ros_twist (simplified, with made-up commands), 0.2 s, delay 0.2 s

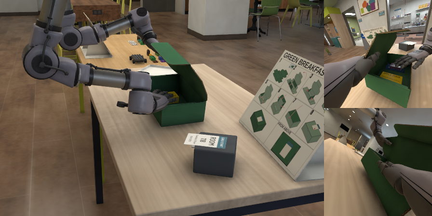R 305 -83 819, 25 42 -87, 63 61 48, 31, tips 56 104 75, 31 145 93, 5 154 102, -20 145 98, -44 121 87. L 394 115 936, -26 -37 -89, -69 72 -9, 35, tips 60 -102 74, 31 -150 87, 5 -154 102, -20 -145 97, -44 -122 85. Base. Camera -159 -1308 1345, 35 87 -35, 93 -37 1

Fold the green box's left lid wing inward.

right_twist: {linear: {x: 0.000, y: 0.000, z: 0.000}, angular: {x: 0.00, y: 0.00, z: 0.00}}
right_gripper: {position: 0.029}
right_thumb: {thumb_x: 0.000, thumb_y: 0.000, thumb_z: 0.000}
right_index: {index_x: -0.002, index_y: -0.005, index_z: 0.006}
right_middle: {middle_x: 0.000, middle_y: 0.000, middle_z: 0.000}
right_ring: {ring_x: 0.000, ring_y: 0.000, ring_z: 0.000}
right_little: {little_x: -0.003, little_y: -0.005, little_z: 0.007}
left_twist: {linear: {x: 0.001, y: -0.006, z: 0.000}, angular: {x: 0.00, y: -0.01, z: 0.03}}
left_gripper: {position: 0.020}
left_thumb: {thumb_x: -0.017, thumb_y: -0.007, thumb_z: 0.002}
left_index: {index_x: -0.002, index_y: 0.012, index_z: 0.013}
left_middle: {middle_x: 0.000, middle_y: 0.000, middle_z: 0.000}
left_ring: {ring_x: 0.000, ring_y: 0.000, ring_z: 0.000}
left_little: {little_x: 0.000, little_y: 0.000, little_z: 0.000}
cmd_vel: {linear: {x: 0.000, y: 0.000}, angular: {z: 0.00}}
